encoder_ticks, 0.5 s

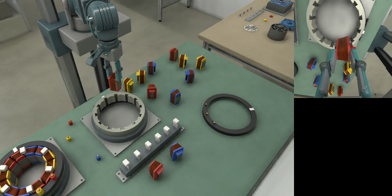R joints 20 106 53 2 0 -106 52, 515 -172 222, 1 0 -100, -96 -30 -1, 29. Torso joints 658. Base. Camera 1067 -514 767, -51 46 -73, 69 73 -1
2281,3253,53,2,2052,845,2645,29,658,0,0,2048

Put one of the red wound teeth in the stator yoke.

2332,3180,19,1,2049,914,2788,1,658,0,0,2048
